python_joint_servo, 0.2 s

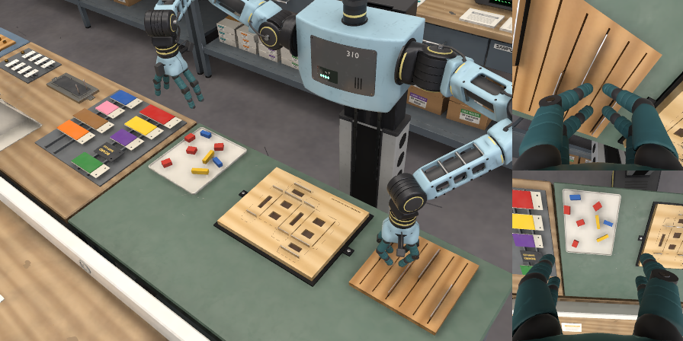R joints 3 114 10 113 -63 91 115, 379 -377 295, 0 0 -100, 0 100 0, 112, tips 19 -66 131, 19 66 131, -19 66 131, -19 -66 131. L joints 105 72 -124 113 -93 69 -26, 416 318 64, 0 -2 -100, 39 -92 2, 12, tips 18 14 131, 19 -14 131, -19 -14 131, -19 14 131. Torso joints 769. Base. Camera 1202 594 1124, -55 -48 -68, -58 81 -10
right.servo_j([0.053, 1.992, 0.169, 1.980, -1.094, 1.596, 2.011])
right.gripper.move(0.112)
right.move_thumb(0.019, -0.066, 0.131)
right.move_index(0.019, 0.066, 0.131)
right.move_middle(-0.019, 0.066, 0.131)
right.move_ring(-0.019, -0.066, 0.131)
left.servo_j([1.836, 1.249, -2.168, 1.979, -1.615, 1.201, -0.456])
left.gripper.move(0.012)
left.move_thumb(0.018, 0.014, 0.131)
left.move_index(0.019, -0.014, 0.131)
left.move_middle(-0.019, -0.014, 0.131)
left.move_ring(-0.019, 0.014, 0.131)
torso.move(0.769)
base.move(0.000, 0.000, 0.000)

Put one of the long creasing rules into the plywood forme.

right.servo_j([0.052, 1.993, 0.170, 1.980, -1.095, 1.596, 2.012])
left.servo_j([1.827, 1.304, -2.152, 1.811, -1.574, 1.220, -0.862])
left.move_index(0.019, -0.015, 0.131)
left.move_ring(-0.019, 0.015, 0.131)
